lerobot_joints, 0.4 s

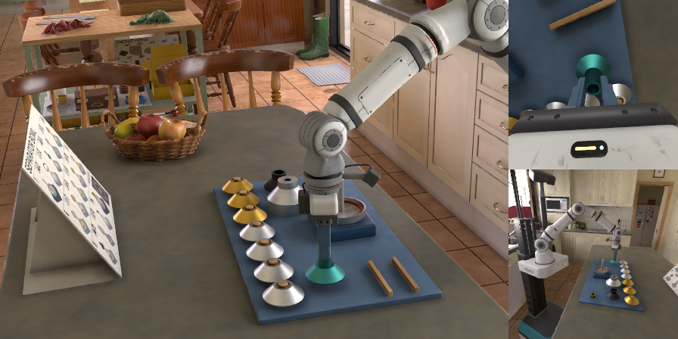R joints -34 41 82 0 57 29, 577 344 991, 0 0 -100, -9 100 0, 24. Torso joints 537. Base. Camera 490 1556 1646, 16 -91 -38, -99 -15 -5
{"j1.pos": -33.6, "j2.pos": 40.8, "j3.pos": 82.4, "j4.pos": 0.0, "j5.pos": 56.9, "j6.pos": 28.7, "grip.pos": 21, "t1.pos": 536.5, "forward.pos": 0.0, "left.pos": 0.0, "turn_left.pos": 0.0}

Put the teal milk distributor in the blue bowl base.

{"j1.pos": -27.4, "j2.pos": 31.0, "j3.pos": 89.7, "j4.pos": 0.0, "j5.pos": 59.5, "j6.pos": 22.5, "grip.pos": 0, "t1.pos": 536.6, "forward.pos": -0.1, "left.pos": 0.0, "turn_left.pos": 0.0}
